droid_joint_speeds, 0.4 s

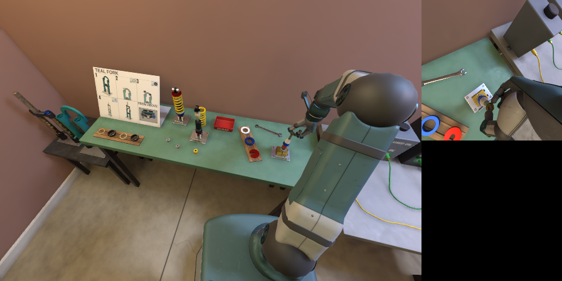R joints 26 32 98 50 63, 532 -185 172, -1 60 -80, 2 -80 -60, 10, tips 17 29 107, 18 64 108, 6 44 74. Torso joints 655. Base. Camera 14 176 798, 60 3 -80, 4 -100 0

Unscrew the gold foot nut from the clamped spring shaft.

[-0.07, -0.14, 0.24, -0.10, 2.04, 0.90, 0.000, 0.000, 0.000, 0.000, 0.000, 0.000, 0.000, 0.000, 0.000, 0.000, 0.000, 0.000, 0.000]
